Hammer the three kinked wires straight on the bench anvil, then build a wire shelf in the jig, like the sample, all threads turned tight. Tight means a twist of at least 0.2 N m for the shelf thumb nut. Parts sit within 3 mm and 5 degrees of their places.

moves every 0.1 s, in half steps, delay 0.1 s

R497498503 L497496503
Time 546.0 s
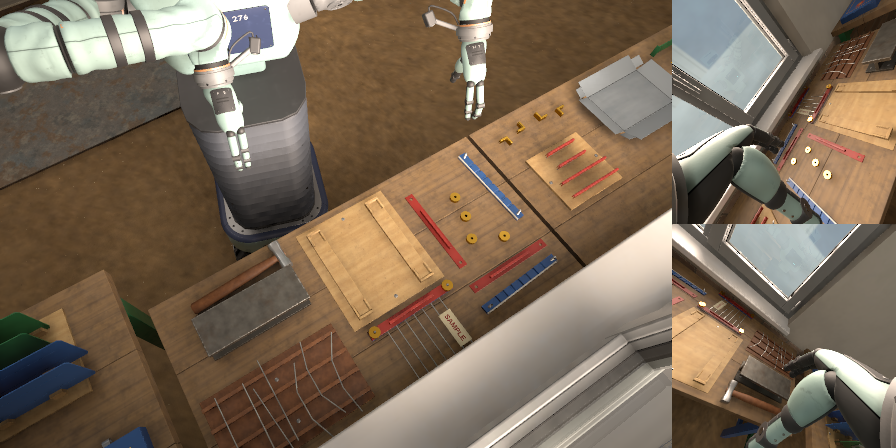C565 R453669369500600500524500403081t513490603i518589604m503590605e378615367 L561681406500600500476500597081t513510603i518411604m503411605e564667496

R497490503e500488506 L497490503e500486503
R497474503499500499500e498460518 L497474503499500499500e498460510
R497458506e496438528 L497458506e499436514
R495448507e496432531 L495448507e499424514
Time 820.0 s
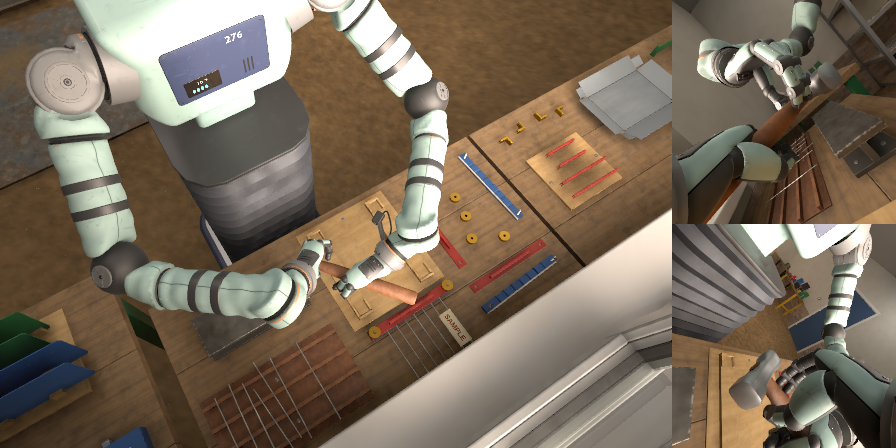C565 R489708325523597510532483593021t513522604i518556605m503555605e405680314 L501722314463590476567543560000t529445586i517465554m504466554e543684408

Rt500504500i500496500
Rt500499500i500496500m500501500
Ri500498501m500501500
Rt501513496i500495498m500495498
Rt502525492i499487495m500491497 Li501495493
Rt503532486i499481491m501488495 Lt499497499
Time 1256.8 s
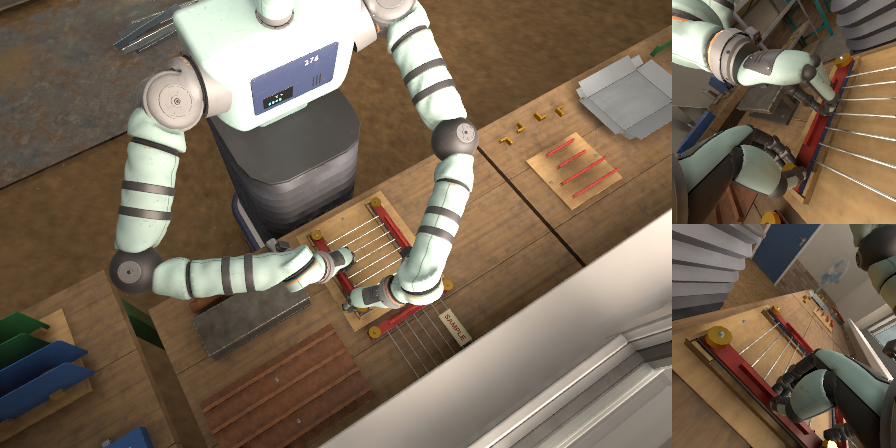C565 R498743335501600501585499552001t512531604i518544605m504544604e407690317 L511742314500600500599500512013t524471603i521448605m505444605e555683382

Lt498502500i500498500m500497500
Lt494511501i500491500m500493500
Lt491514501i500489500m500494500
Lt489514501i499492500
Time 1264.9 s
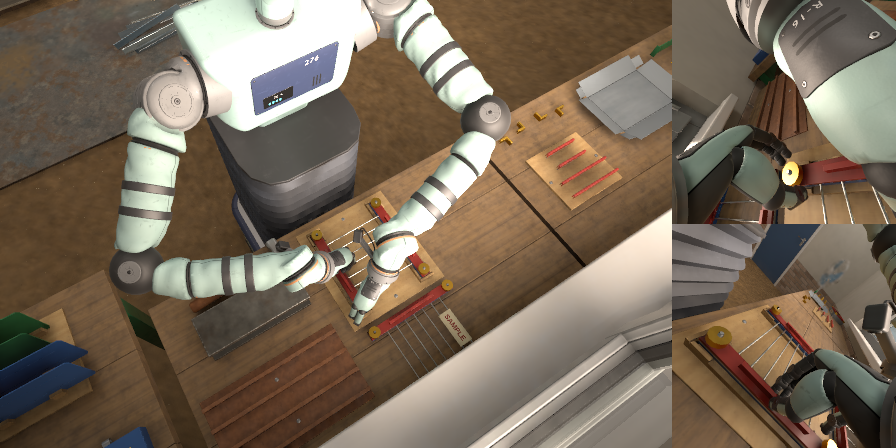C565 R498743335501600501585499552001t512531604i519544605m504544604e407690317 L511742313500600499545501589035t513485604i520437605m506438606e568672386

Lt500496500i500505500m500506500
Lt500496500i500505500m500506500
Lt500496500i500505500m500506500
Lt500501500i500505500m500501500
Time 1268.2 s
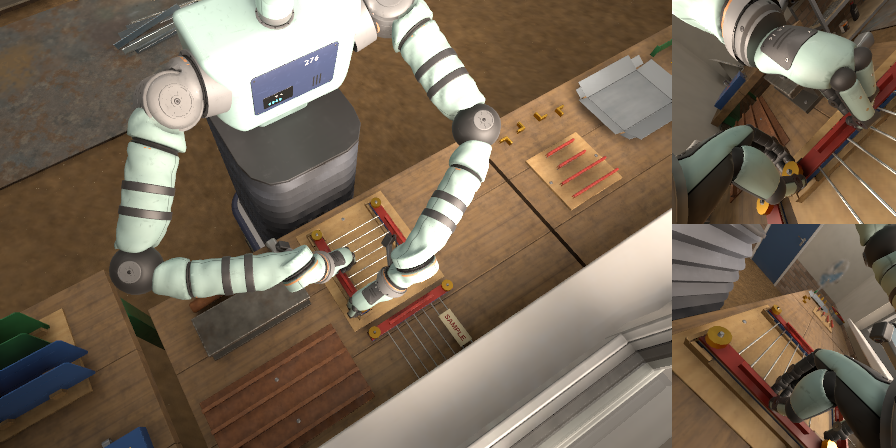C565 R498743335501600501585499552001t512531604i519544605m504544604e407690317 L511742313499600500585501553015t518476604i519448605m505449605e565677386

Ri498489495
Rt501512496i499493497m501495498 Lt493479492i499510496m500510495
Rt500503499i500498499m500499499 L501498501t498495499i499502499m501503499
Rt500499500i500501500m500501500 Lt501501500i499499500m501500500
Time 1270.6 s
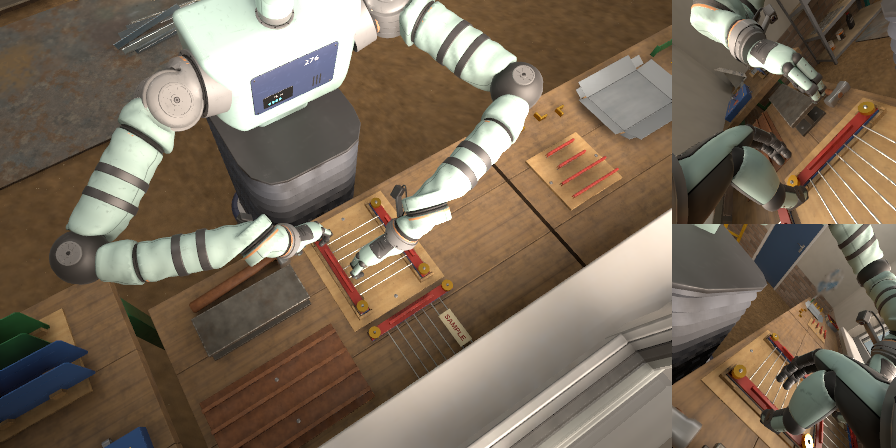C565 R482720340501600500585499552036t513515604i520564605m505564605e391672316 L514720330500600500585500552038t513486604i519435605m505435605e580660396

hold
hold
hold
hold
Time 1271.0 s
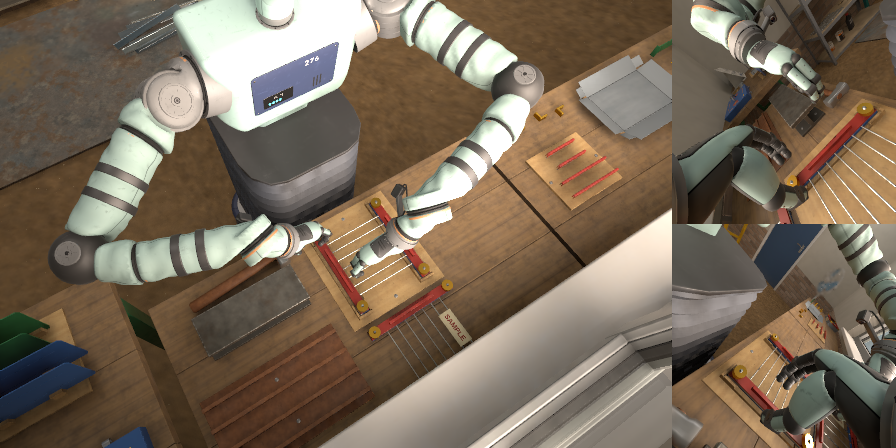C565 R482720340501600501585499552036t513515604i520564605m505564605e391672316 L514720330500600500585500552038t513486604i519435605m505435605e580660396

hold
hold
hold
hold
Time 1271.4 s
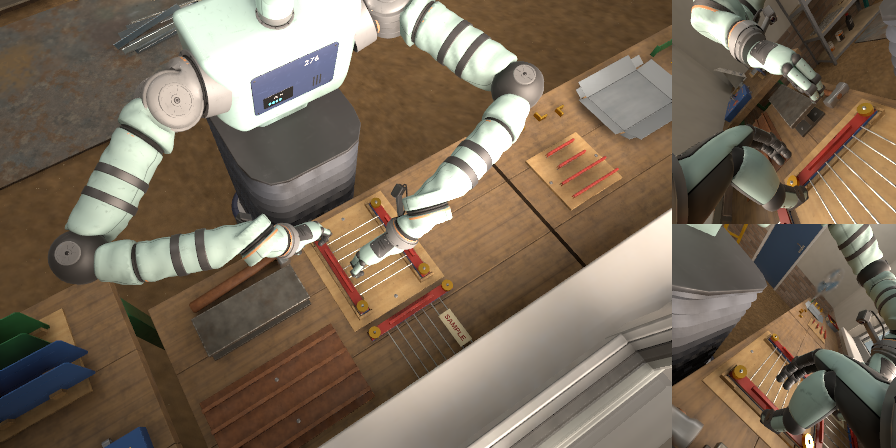C565 R482720340501600501585499552036t513515604i520564605m505564605e391672316 L514720330500600500585500552038t513486604i519435605m505435605e580660396

hold
hold
hold
hold
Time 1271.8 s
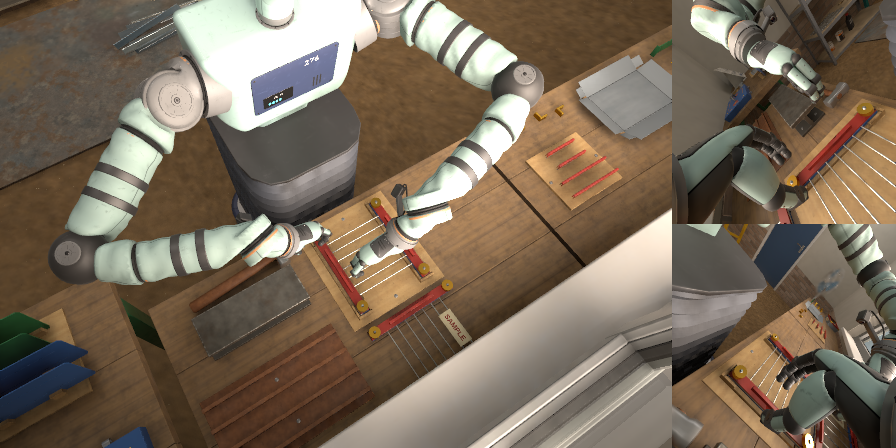C565 R482720340501600501585499552036t513515604i520564605m505564605e391672316 L514720330500600500585500552038t513486604i519435605m505435605e580660396

done
